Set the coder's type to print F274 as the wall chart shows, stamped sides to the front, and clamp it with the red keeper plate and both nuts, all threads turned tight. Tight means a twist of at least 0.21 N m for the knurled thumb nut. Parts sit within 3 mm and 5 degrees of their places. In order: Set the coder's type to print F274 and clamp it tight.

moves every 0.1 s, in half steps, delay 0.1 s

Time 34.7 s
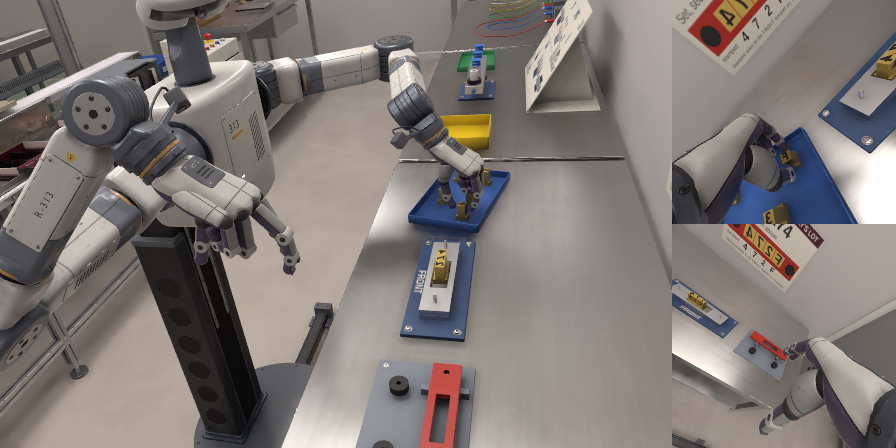C531 R459588384500600500596500472096t515488623i524605624m506606625r490540566l479539560e378597379 L545642493500600500414500551012t516473624i516434625m506457574r490460566l479461559e524590590

Lt500497500i500505500
Lt499502500i500505500
Li500505500
Li500505500
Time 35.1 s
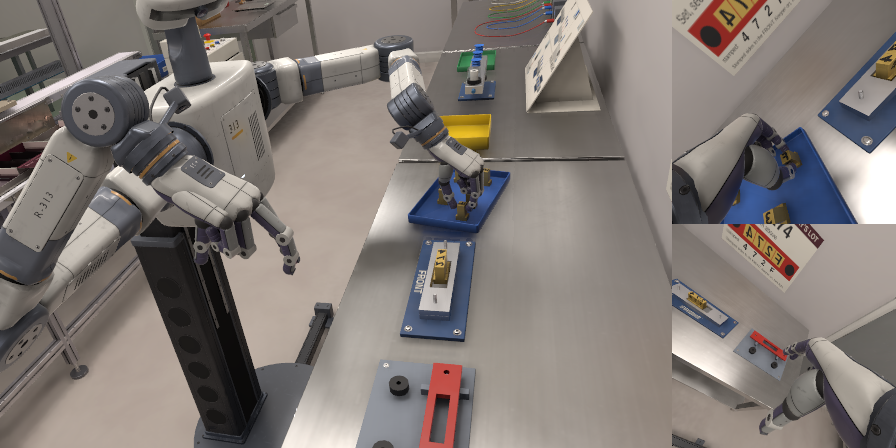C531 R459588384500600500596500472096t515488623i524605624m506606625r490540566l479539560e378597379 L545642493500600500414500551008t515471624i516439626m506457574r490460566l479461559e524590590

Lt500501500i501506500
Li501506500
Li501506499
Lt500496499
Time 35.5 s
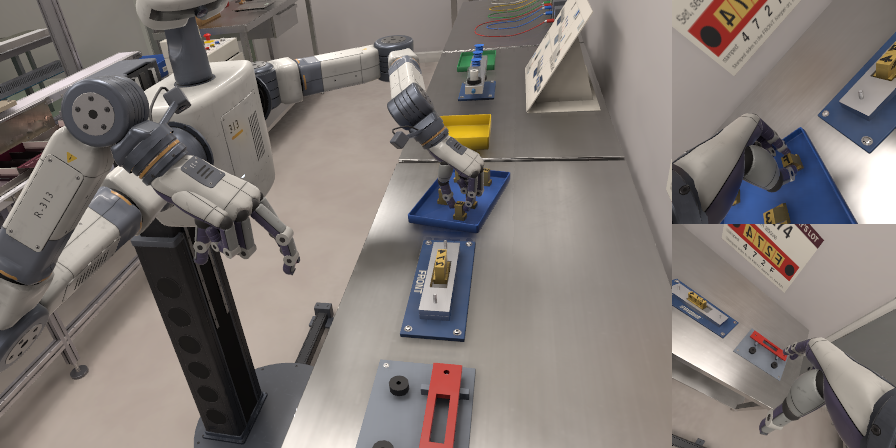C531 R459588384500600500596500472096t515488623i524605624m506606625r490540566l479539560e378597379 L545642493500600500414500551008t515474624i516444626m506457574r490460566l479461559e524590590

Lt501490498i501507497m501500498r500500498l500500499
Lt502485496i502511495m501500497r500500497l501500497
hold
L500492500t501486497i502513495m500500497r500500497l501499497
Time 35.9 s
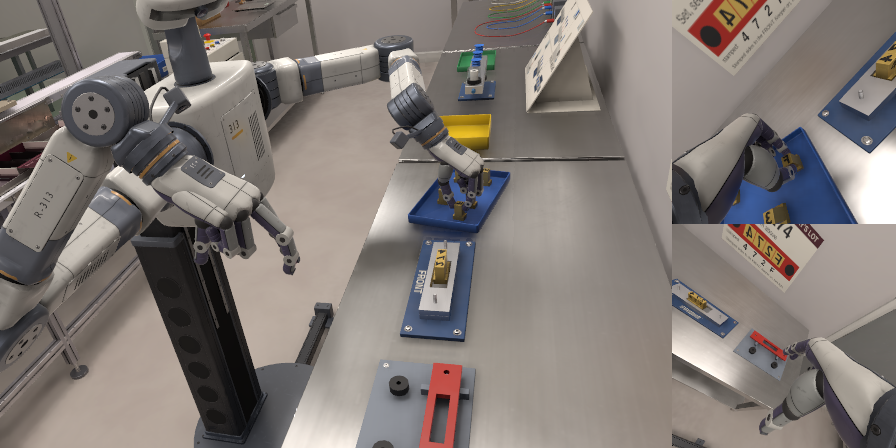C531 R459588384500600500596500472096t515488623i524605624m506606625r490540566l479539560e378597379 L545642493500600500414500551005t515471624i517445625m507457572r490460563l479461557e524590590

L500470500t501487497m500500497r500500497l501500497
L500446497m500500497
L498426491m500500497r500500497l500500498
L490426474500498500500
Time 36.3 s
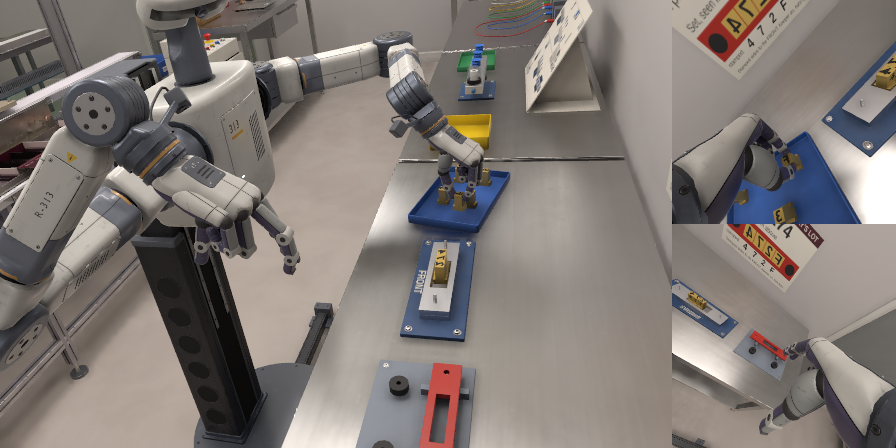C531 R459588384500600500596500472096t515488623i524605624m506606625r490540566l479539560e378597379 L544633493500600500414500551005t515471624i516445625m507456568r490460560l479461554e524586589

L479452441500492500500m500500497r500499497l500499498e514466434
L470480412500488500500e517474402
L463494399501488499500m500500497e514484389
L462500397501488499500r499499499l500499499e505488383
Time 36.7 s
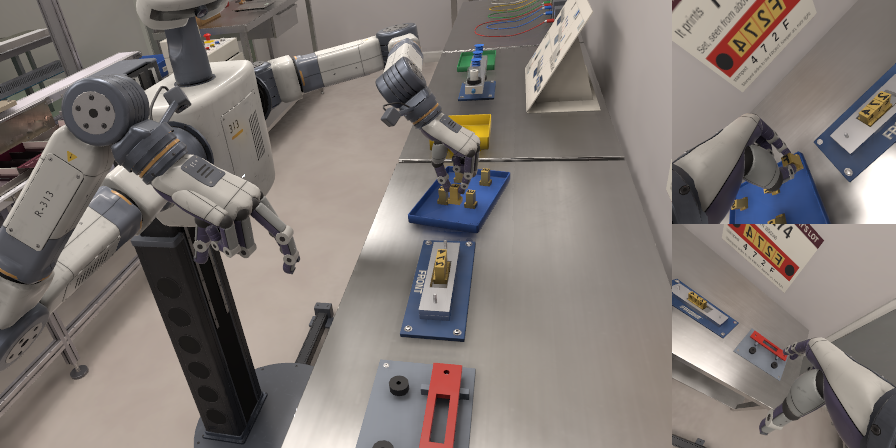C531 R459588384500600500596500472096t515488623i524605624m506606625r490540566l479539560e378597379 L540626479500600500411500546005t515471624i516445625m507456566r491459558l479460552e527581577

L461500396500488500500
L462498397500488500500m500499498
L462500397499488499500r500499499l500499499
L462500400499488499500
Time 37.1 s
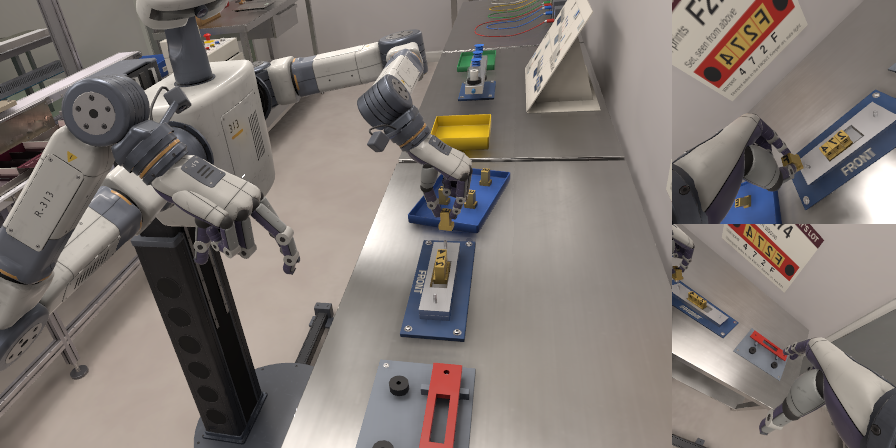C531 R459588384500600500596500472096t515488623i524605624m506606625r490540566l479539560e378597379 L530626454500600501407500536006t515471624i516445625m507455563r490458557l479459551e525580545

L462500400500488500500e461492387
L466506410500488500500
L474522432499492499500
L484536458499496499500
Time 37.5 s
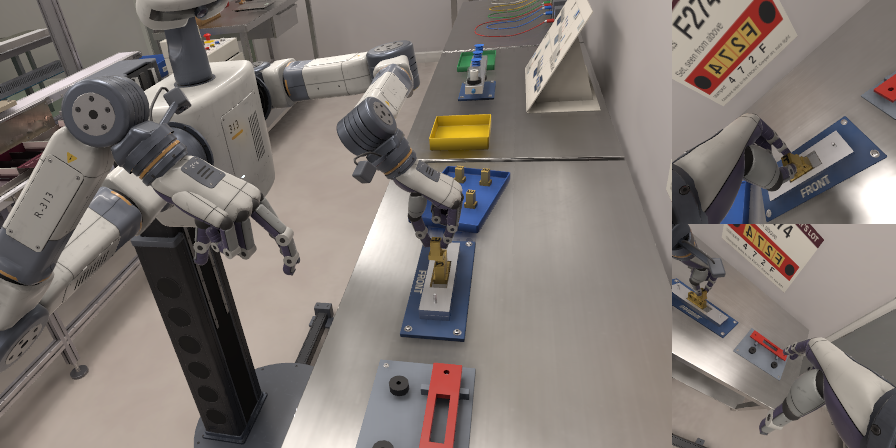C531 R459588384500600500596500472096t515488623i524605624m506606625r490540566l479539560e378597379 L523628435500600501404500529006t515471624i516445625m507455563r490458556l478458551e517580525

L494542481
L499536496
L500520500
hold
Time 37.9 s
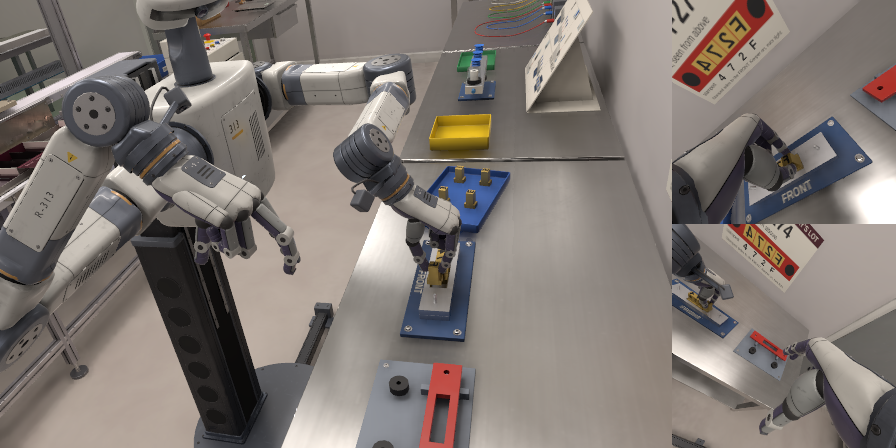C531 R459588384500600500596500472096t515488623i524605624m506606625r490540566l479539560e378597379 L522635433500600501404500528006t515471624i516445625m507455563r490458556l478458551e516584522

hold
hold
L503500503501496499500
L505500506500494497500
L505498506500492497500
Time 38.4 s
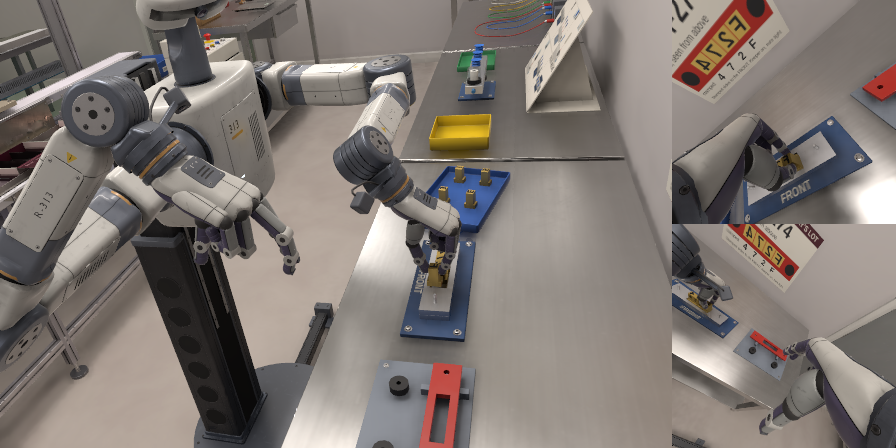C531 R459588384500600500596500472096t515488623i524605624m506606625r490540566l479539560e378597379 L522635433501600501404500527006t515471624i516445625m507455563r490458556l478458551e516584522

L505500506500492497500
L504506502501494499500
L503512500
L500514500
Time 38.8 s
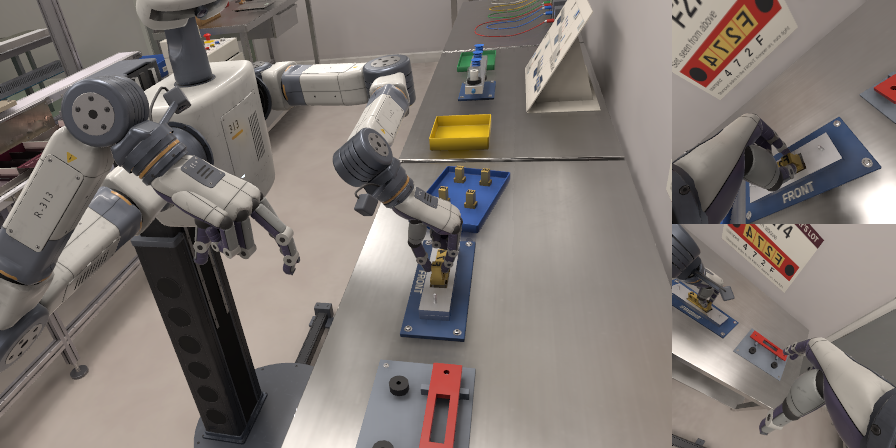C531 R459588384500600500596500472096t515488623i524605624m506606625r490540566l479539560e378597379 L524636434502600501402502522006t515471624i516445625m507455563r490458556l478458551e515584521

L500514500
L500508500
hold
hold
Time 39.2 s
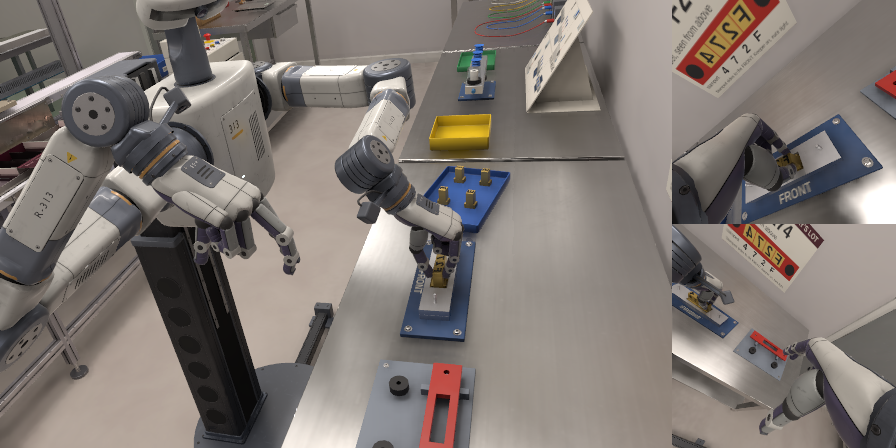C531 R459588384500600500596500472096t515488623i524605624m506606625r490540566l479539560e378597379 L524639434502600502402502522006t515471624i516445625m507455563r490458556l478458551e515586521

R516514494t500511501i500485501m500488500 Lt501493499i501506498
R536530489 Lt501500500i500501500
R556546482t500513501i500487500m500488500 L500502500t500502500i500498500
R572556476t500512500i500490500m500488500e517496493 L500498500t500504500i500496500
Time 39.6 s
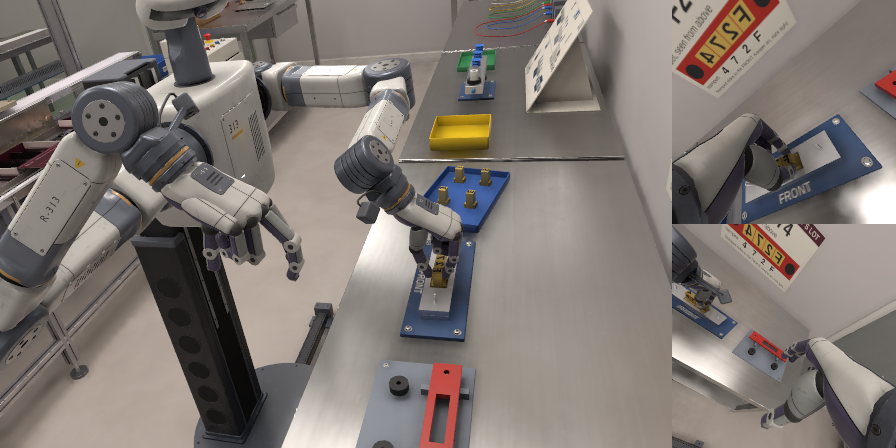C531 R463591383500600500596500472084t515496624i524593626m506597625r490540566l479539560e379597379 L524639434502600502402502522007t515472624i516445626m507455563r490458556l478458551e515586521

R581564474t500512500i500495500m500488500e523494490 L500478500t500510500i499485499m500500502r500501502l500501501
R582566472t500505500i500495500m500495500e530488489 L501456504t500510500i499482499m500503504r500503503l501503503
R582566472t500504500i500497500m500496500 L507442523t500504500i499487500m500501507r500501506l501502505e510460523
R581564474t500504500 L516442548t500499500i499495500m500500506r500501504l500501503
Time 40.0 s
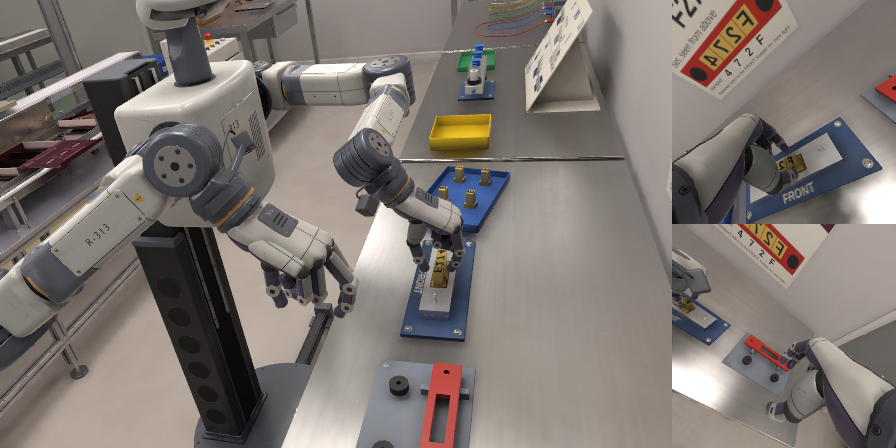C531 R479604377499600500596501472061t515509624i524585625m506585625r490540566l479539560e384595377 L524634434502600502402502522021t515480624i515432625m507456564r490459558l478459552e516584521

R584564474t501515499i499493500m500492499r500500497l500501498 L525454574500502500500t500497500m500500506r500500503l500500502
R584566474t500505500i500497500m500497500r500500499l500501500 L533474594i500501500m499500505r500500502l500500503
R584568474t500498500i500501500m500501500 L536482604500502503500r500500502
R579570475r500500501l500500501e560454492 L535482605500502503500r500500502l500500503e529488611
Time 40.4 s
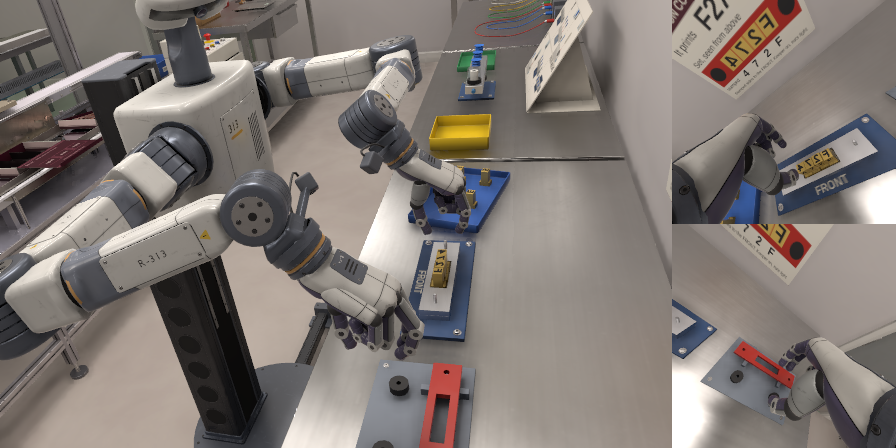C531 R499620371499600500596501473047t516518624i523579626m506580625r490540565l479540559e396585373 L530624452503600501403502523022t515479624i515427625m506457573r490460563l478461557e524578541

R562572480r500500501e553456496 L532482602r500500502
R544570483e544470498 L532482602500502500500r500500502
R525564492t500499500e527480500 L534482601501504501500l501500501
R510550496e517486501 L536482604r500500501
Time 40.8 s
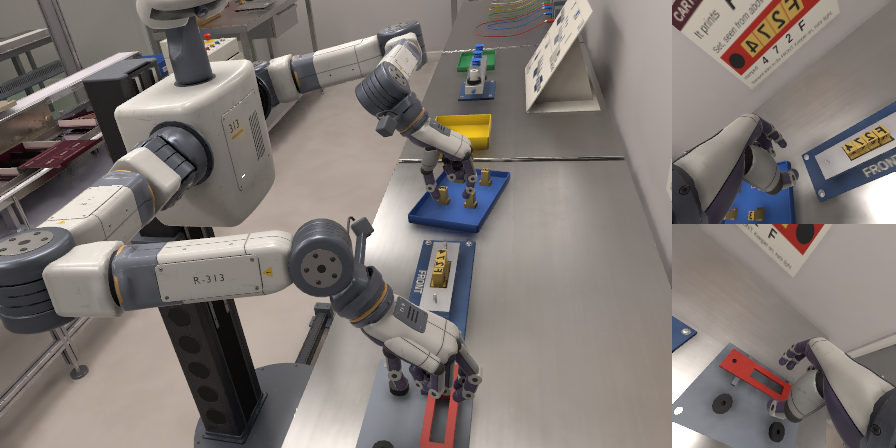C531 R511635367499600500596501472056t515512624i524582626m506583625r490540566l478540559e406578373 L537620474502600500403502525022t515479624i515427625m506457574r490460565l478461559e527576565

R504524499 L534482604500502503500
R500508500 L532482602
L534482604
L534482601500502500500
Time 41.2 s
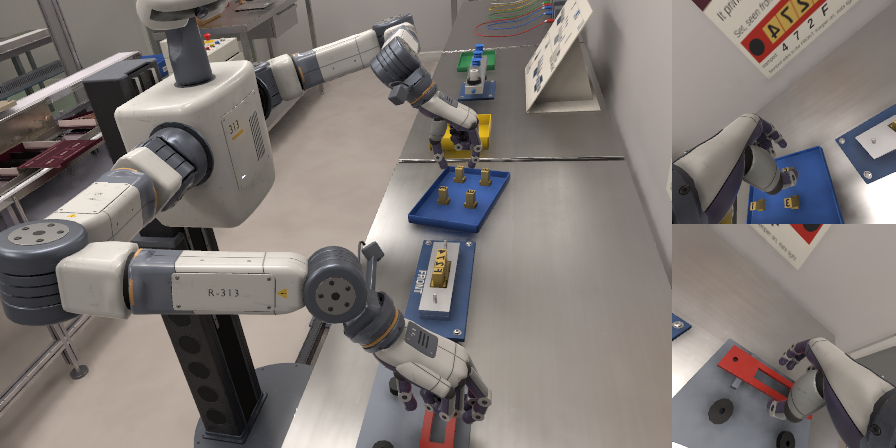C531 R512640366500600500596500472056t515512624i524582626m506583625r490540566l478540559e407577373 L543617493501600500403501526022t515479624i515427625m506457574r490460566l479461560e525577583

L534482598e465502596
L533484594501502501500e461500591
L524486572
L515490550
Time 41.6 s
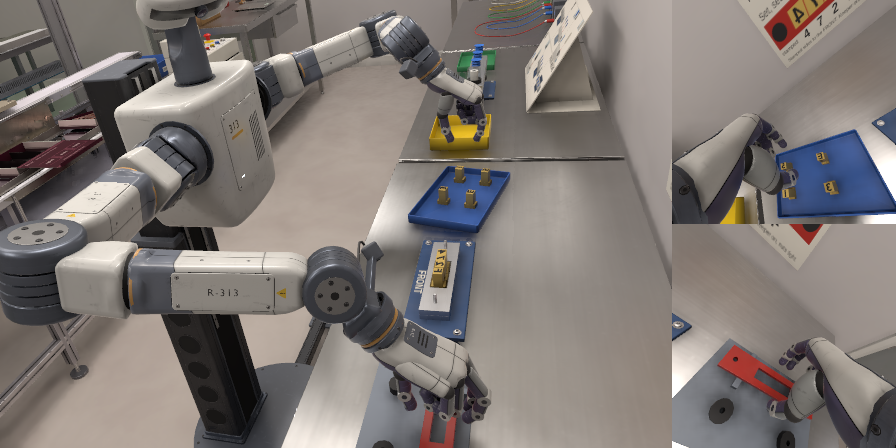C531 R512640367500600500596500472056t515512624i524582626m506583625r490540566l478540559e407577373 L551613516500600500404500527022t515479624i515427625m506457574r490460566l479461560e516578606

L508496525500502500500
hold
hold
hold
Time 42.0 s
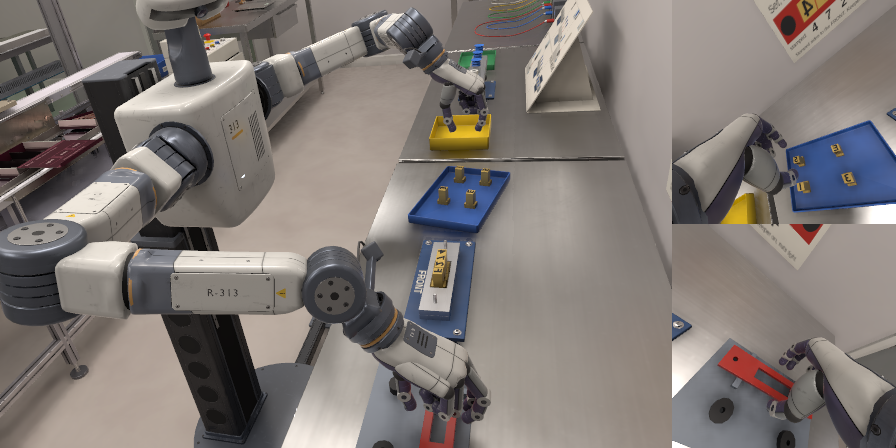C531 R512640366500600500596500472056t515512624i524582626m506583625r490540566l478540559e407577373 L553612521500600500404500528022t515479624i515427625m506457574r490460566l479461560e515578610

R501510501t500505500i500495500m500495500
R500520503
R500524503t500505500i500495500m500495500
R500520503t500504500i500495500m500495500
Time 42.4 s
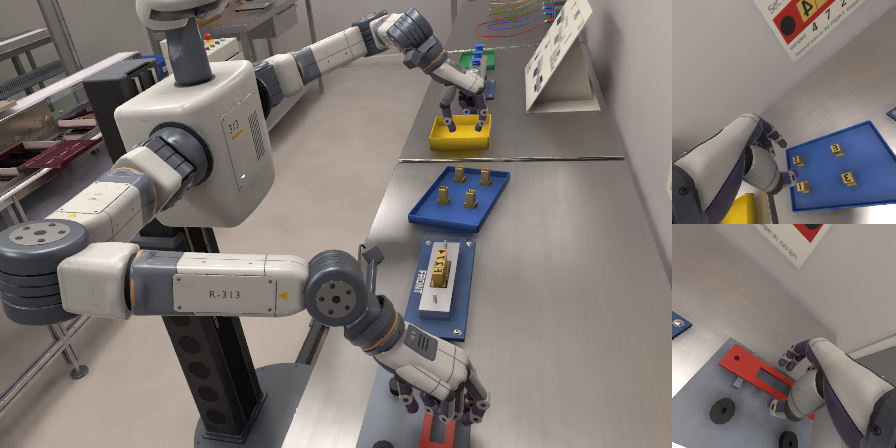C531 R512643367500600500596500472048t515515624i524578626m506578625r490540566l478540559e407577373 L553612521500600500404500528022t515479624i515427625m506457574r490460566l479461560e515578609

R501512501t500504500i500495500m500495500
R500504500t500504500i500494500m500495500
Rt500504500i500494500m500495500
Rt500504500i500499500m500495500
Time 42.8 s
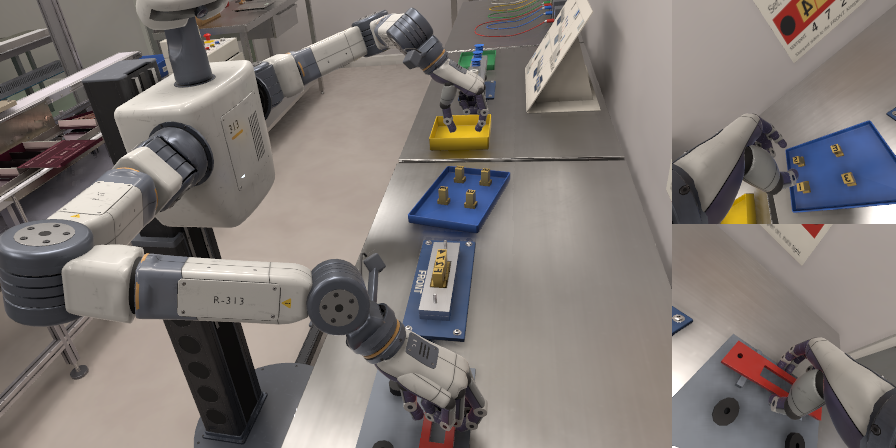C531 R512645367500600500596500472039t515519624i524572626m506573625r490540566l478540559e408577373 L553612521500600500404500528022t515479624i515427625m506457574r490460566l479461560e515578609

Rt500501500i500498500m500499500
Rt500509499i499495499m500497499r500500499l501500499
R500498500t501517496i499490498m500493497r500500497l501500497
R500478500t502523494i499488497m500490496
R501454501r500500497
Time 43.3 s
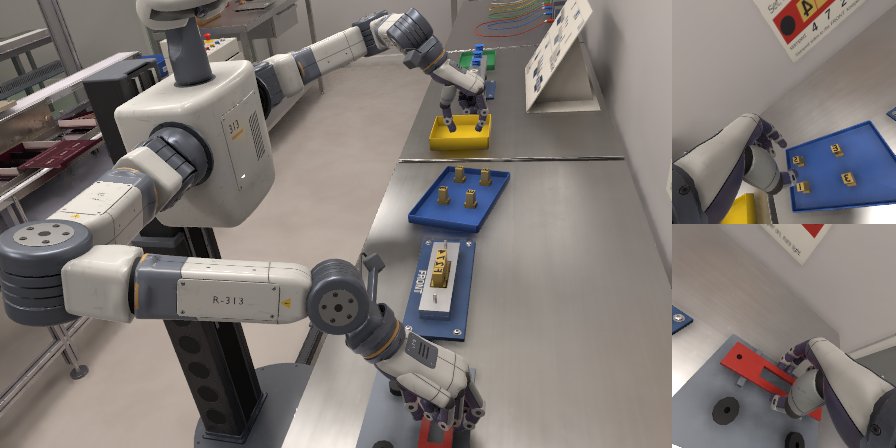C531 R512643367500600500596500472035t515521624i524571626m506571625r490540564l479540557e407577373 L553612521500600500404500528022t515479624i515427625m506457574r490460566l479461560e515578609

R502432514t502522495i499487497m500489497r500500497l500500498
R505426533l501500498
R512448564t502522494r500500497l501501498
R516478593r500501497l500501498
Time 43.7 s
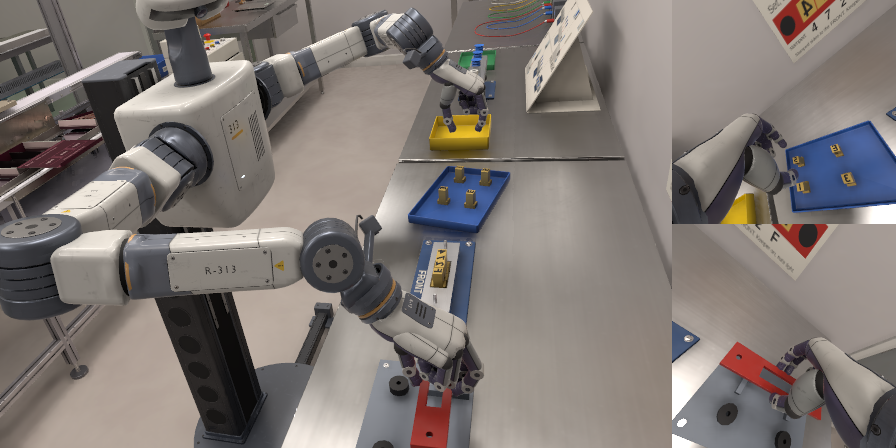C531 R513631372500600500596500472035t515521624i524570626m507571625r490540561l479540555e406575373 L553612521500600500404500528022t515479624i515427625m506457574r490460566l479461560e515578609

R518496604
R519498609r500501497l500500498
R518500610
R518498610r500501498l500501498e559462515
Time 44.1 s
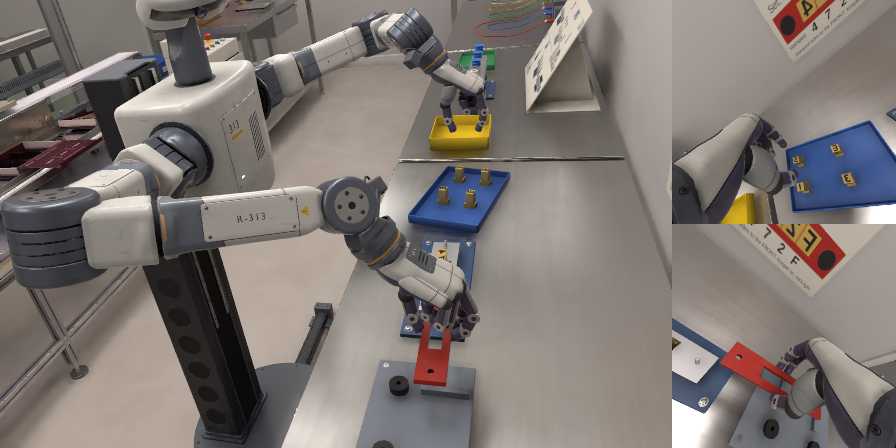C531 R517630394500600500596500472035t515521624i524570626m507571625r490541558l479541553e414568375 L553612521500600500404500528022t515479624i515427625m506457574r490460566l479461560e515578609

R519500612e568462520
R520500610e574460526 L500500500
R518498607r499502499e576458534
R516498609e580462539
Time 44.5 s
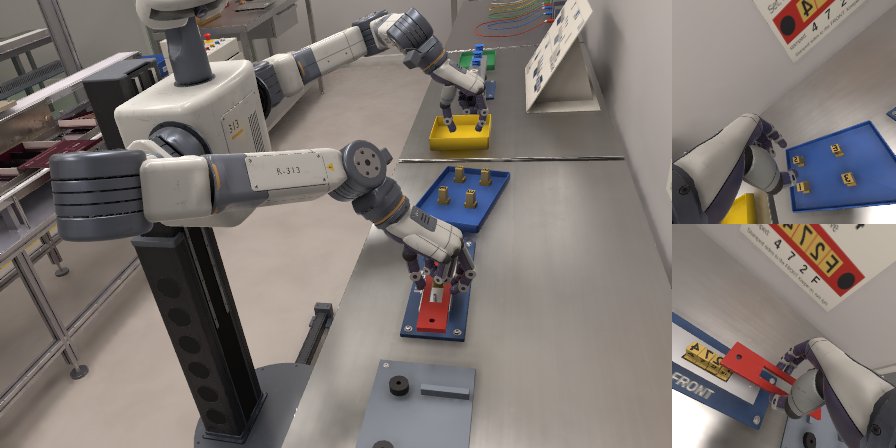C531 R521630421500600500596500472035t515521624i524570626m507571625r490542556l478542551e432557381 L553612521500600500404500528022t515479624i515427625m506457574r490460566l479461560e515578609

R517500603
R516506590
R510516563
R505526533
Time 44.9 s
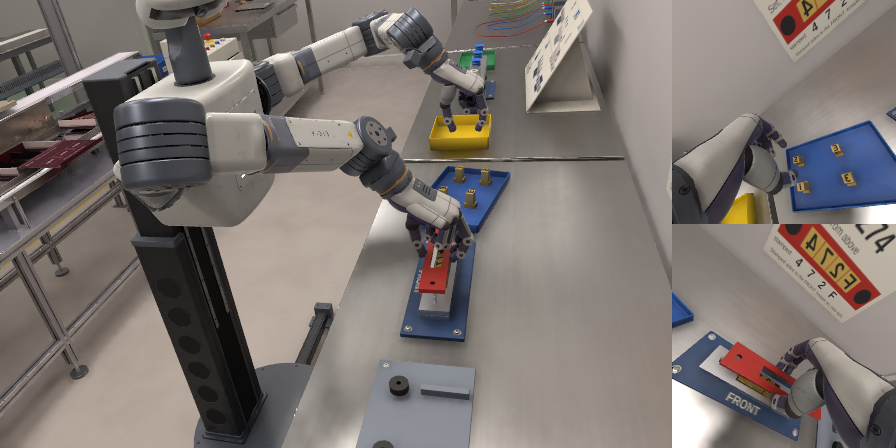C531 R524631438500600500596500472035t515521624i524570626m507571625r490543556l478542551e445552388 L553612521500600500404500528022t515479624i515427625m506457574r490460566l479461560e515578609

R502520511
hold
hold
hold
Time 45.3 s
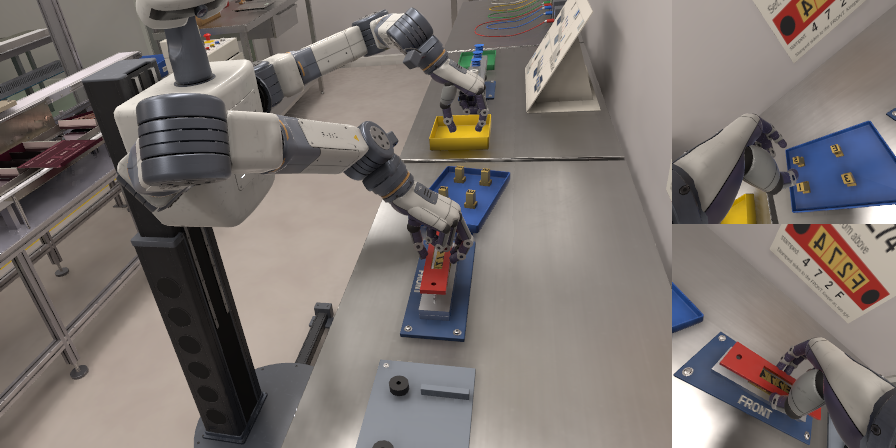C531 R525634441500600500596500472035t515521624i524570626m507571625r490543556l478542551e450552391 L553612521500600500404500528022t515479624i515427625m506457574r490460566l479461560e515578609

R501502501
R503508503500502500500t503523494
R501512501
R500514500
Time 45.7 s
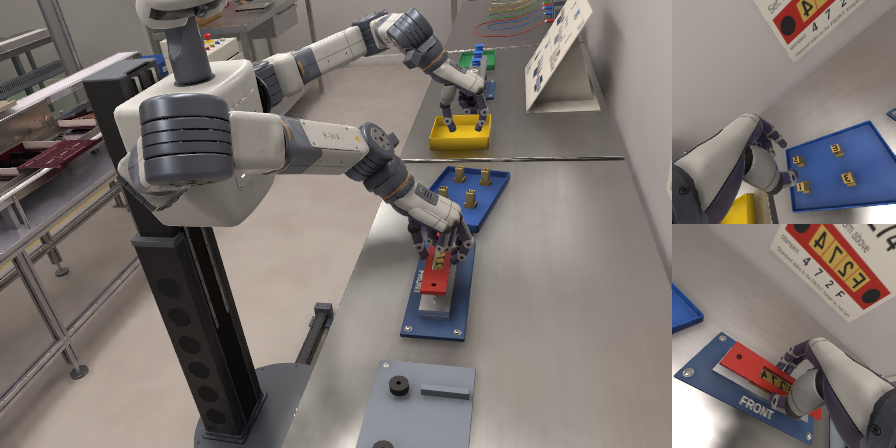C531 R525635441500600500596500471035t516521624i524570626m507571625r490543556l478542551e450552391 L553612521500600500404500528022t515479624i515427625m506457574r490460566l479461560e515578609

R500516500
R500514500
R500508500
hold
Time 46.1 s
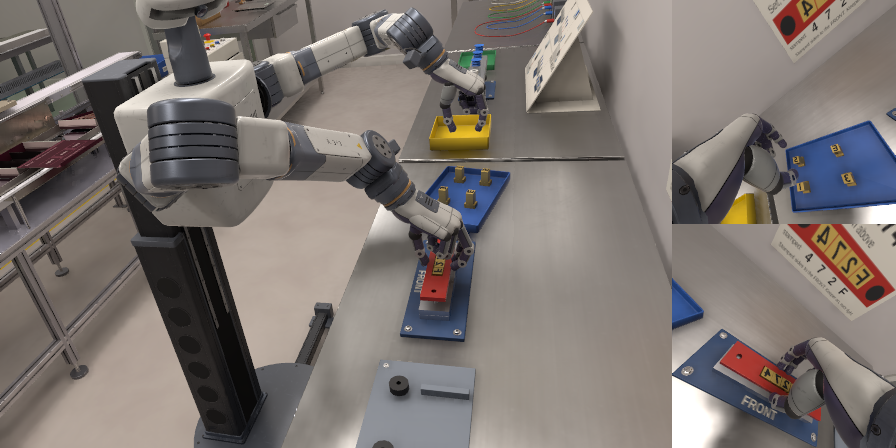C531 R525638441500600500596500471035t516521624i524570626m507571625r490543556l478542551e452554391 L553612521500600500404500528022t515479624i515427625m506457574r490460566l479461560e515578609

hold
hold
R500504500
R500508500499500501500
R500514500
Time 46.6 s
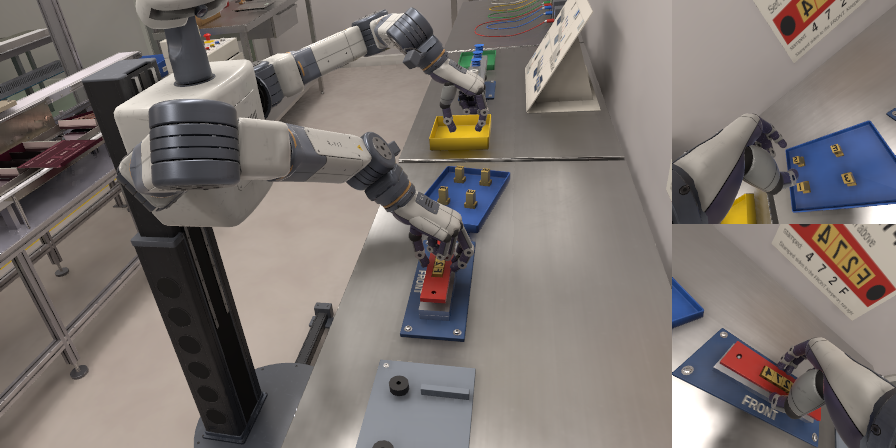C531 R525639441500600500596500471035t516521624i524570626m507571625r490543556l478542551e452554391 L553612521500600500404500528022t515479624i515427625m506457574r490460566l479461560e515578609

R500516500
hold
R500502500
hold
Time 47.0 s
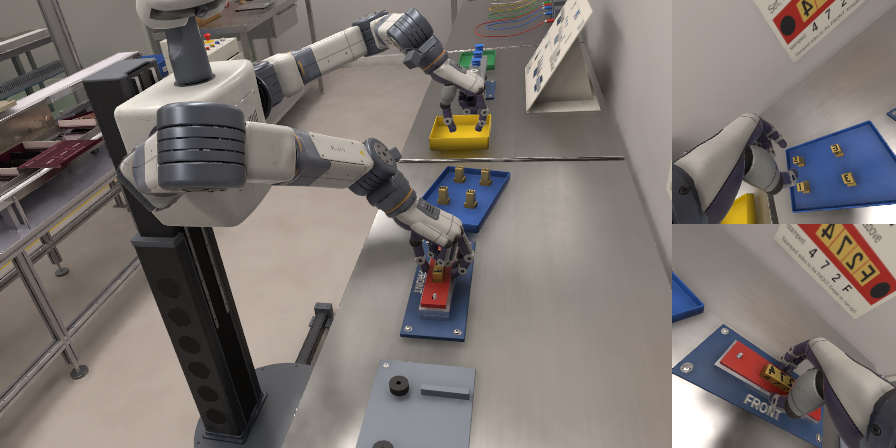C531 R525642441499600499596500471035t516521624i524570626m507571625r490543556l478542551e454555391 L553612521500600500404500528022t515479624i515427625m506457574r490460566l479461560e515578609

hold
R500500500t501512498i499494499m499494499
Rt501500500i500499500m500499500
Rt500498500i500502500m500502500
Rt500496500i500504500m500504500
Rt500496500i500507500m500506500r500499502l500499501
Rt499497500m500505500r501497503l500500503
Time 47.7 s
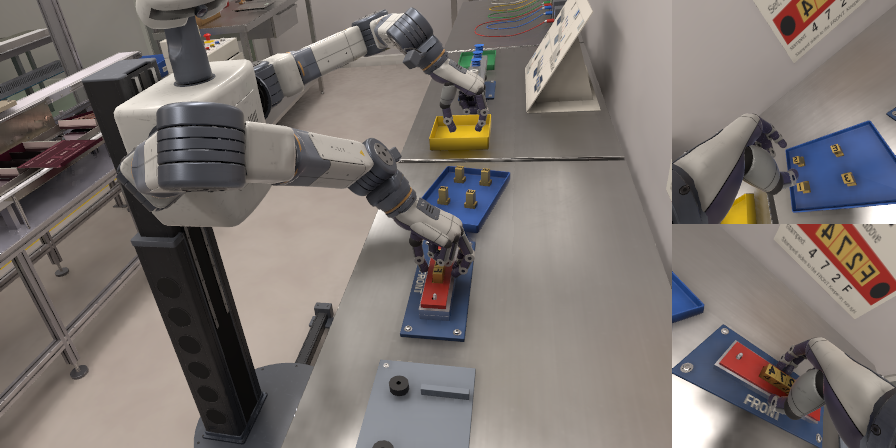C531 R525642441499600499596500471040t516518625i524573626m507573625r490543556l478542551e454555391 L553612521500600500404500528022t515479624i515427625m506457574r490460566l479461560e515578609

Rt499500500i499502500r500499505l501498505
Rr500499503l500499503
Rm500499500r500501505l501498504
Rm500499500r500499505
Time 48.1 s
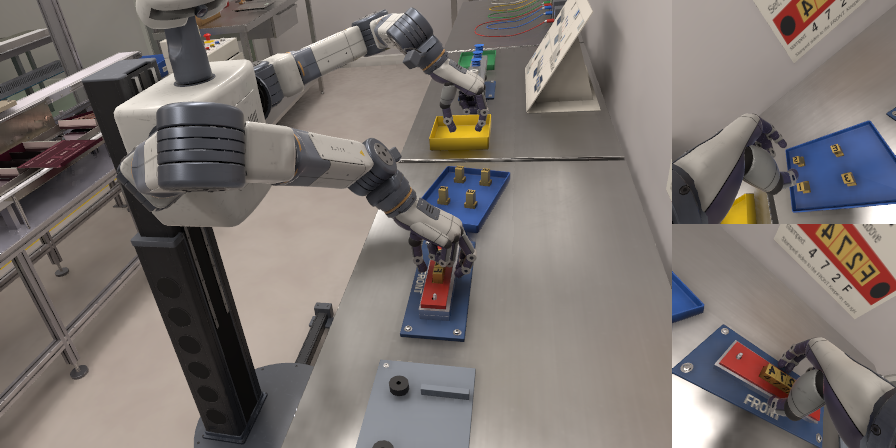C531 R525642441499600499596500471046t515516625i524577626m507578626r490541560l478540555e454555391 L553612521500600500404500528022t515479624i515427625m506457574r490460566l479461560e515578609

R500492500r500499505l501499503
R500474500
R500454500l500500502
R500438500e475476499
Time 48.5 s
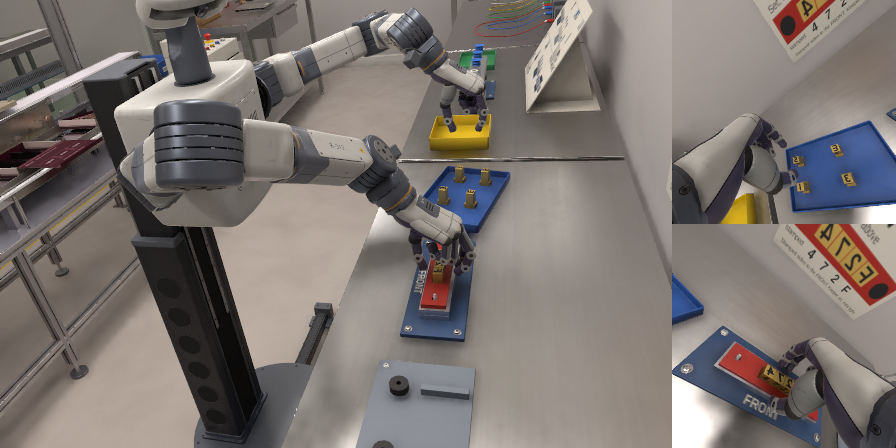C531 R525639441499600499596500471045t515517625i523577626m507577625r490540566l479539559e453554391 L553612521500600500404500528022t515479624i515427625m506457574r490460566l479461560e515578609

R500430500e472476498
R500428500
R500436500
R500452500
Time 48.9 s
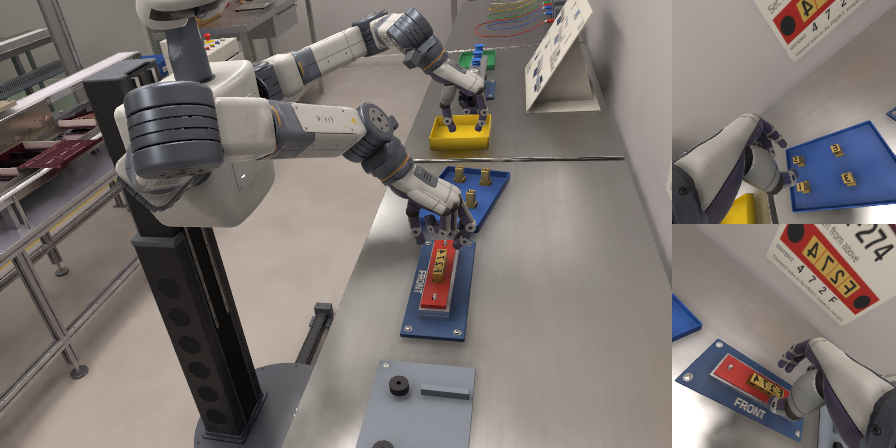C531 R525625441500600500596500471045t515517625i523577626m507577625r490540566l478539560e447548391 L553612521500600500404500528022t515479624i515427625m506457574r490460566l479461560e515578609

R500472500
hold
hold
hold
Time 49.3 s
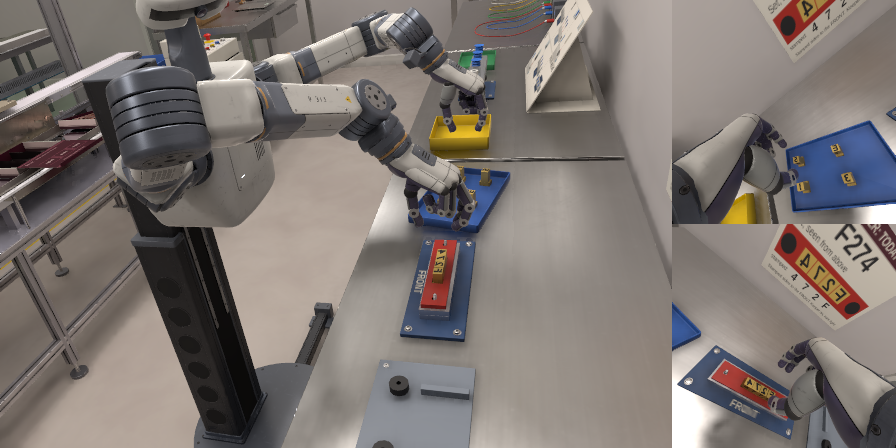C531 R525618441499600499596500471045t515517625i523577626m507577625r490540566l478539560e444545392 L553612521500600500404500528022t515479624i515427625m506457574r490460566l479461560e515578609

R500500500
R499498496
R499496487499502499500
R500492479499506499500
R499490472496508498500
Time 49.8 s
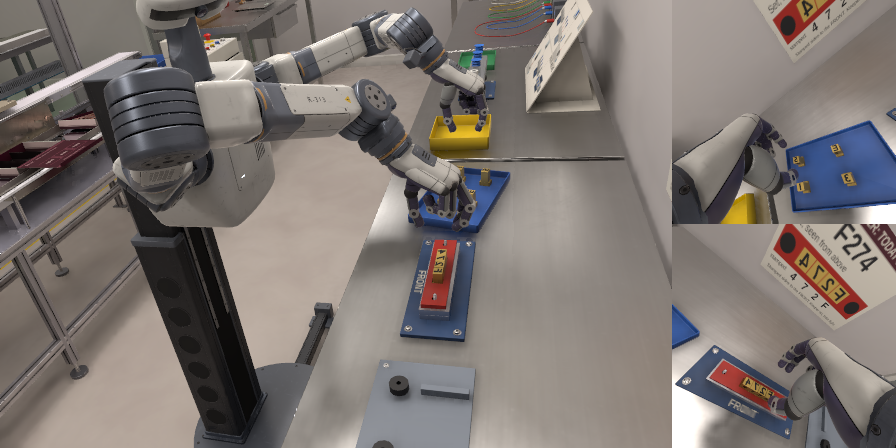C531 R525618440500600499596500471045t515517625i523577626m507577625r490540566l478539560e444545391 L553612521500600500404500528022t515479624i515427625m506457574r490460566l479461560e515578609

R497488463495510497500e480488499
R494486454495512497500e472484498
R490480447495514497500e468486497
R488478438495516497500e463488495
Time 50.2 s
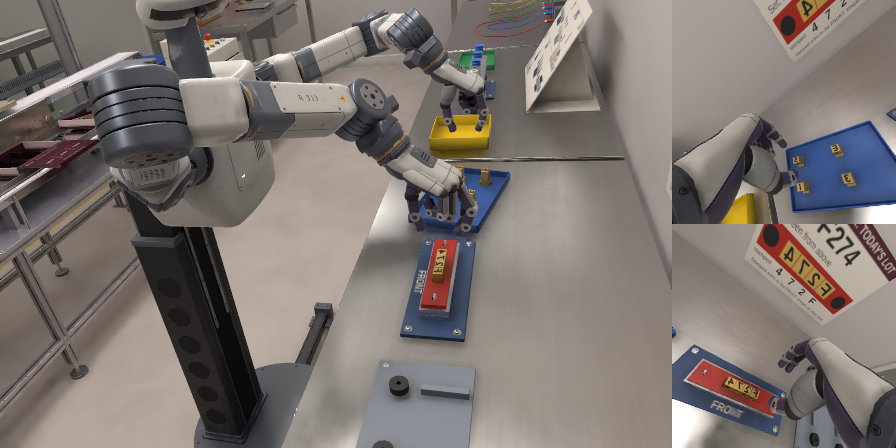C531 R524615431502600496593497463045t515517625i523577626m507577625r490540566l478539560e437543390 L553612521500600500404500528022t515479624i515427625m506457574r490460566l479461560e515578609

R486476433493518495500e459486496
R483474427493522495500e455488495
R478472424493524495500e452490494
R471472416495524494500e444490494
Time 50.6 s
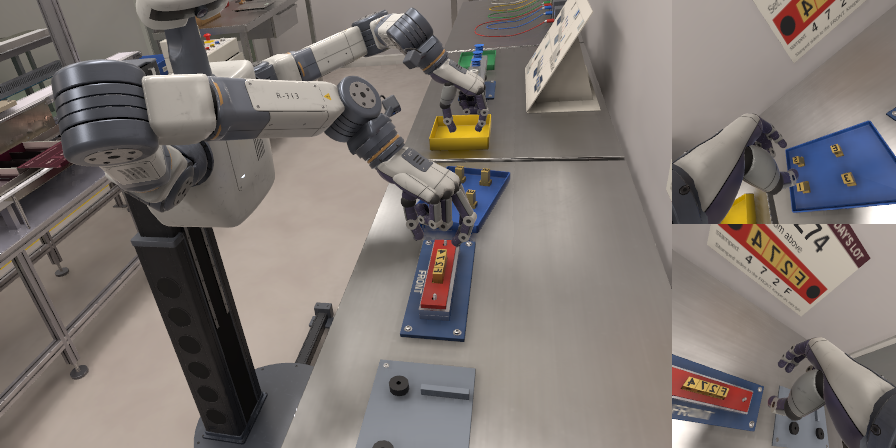C531 R521610418504600491587493452045t515517625i523577626m507577625r490540566l478539560e430541389 L553612521500600500404500528022t515479624i515427625m506457574r490460566l479461560e515578609

R465472416495526494500e441492494
R460472413495528494500e438496494
R455474414498528494500e438502494
R450476413499528493500e435506493
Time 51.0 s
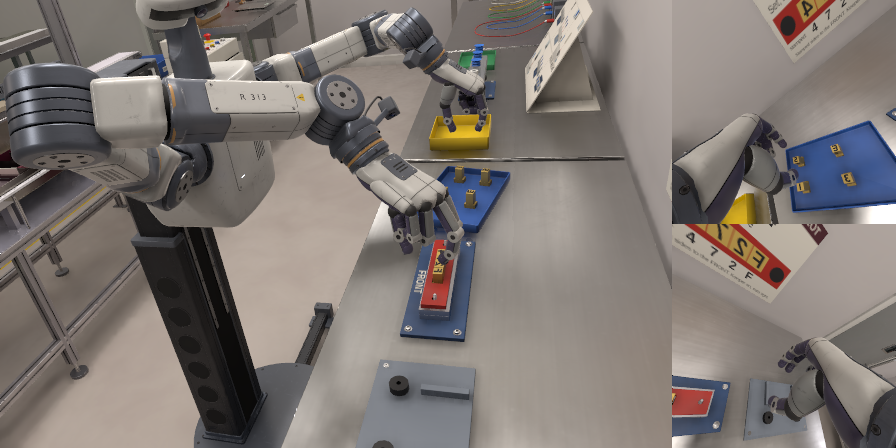C531 R514604400506599487576487437045t515517625i523577626m507577625r490540566l478539560e418540388 L553612521500600500404500528022t515479624i515427625m506457574r490460566l479461560e515578609

R444482416500530494500e432512493
R440486420502530493500e435518493
R439492426505530493500e437522492
R438500430507528493500e438528494
